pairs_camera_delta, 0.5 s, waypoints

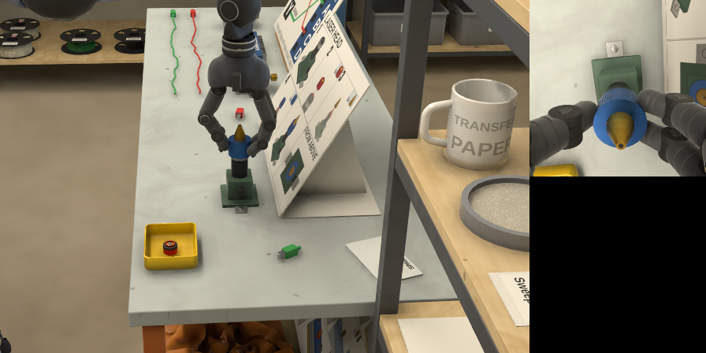R -49 -65 1650, -2 88 48, 100 5 -5, 32, tips 0 -28 176, 15 26 178, -15 27 178. Camera 849, 2 -88 -48

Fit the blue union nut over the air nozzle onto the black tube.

position x=+0 y=+0 z=+1 rotation rx=-0.4 ry=-1.2 rz=-0.3 grip=-13 thumb thumb_x=+0 thumb_y=-1 thumb_z=+0 index index_x=+0 index_y=+1 index_z=+0 middle middle_x=+0 middle_y=+1 middle_z=+0
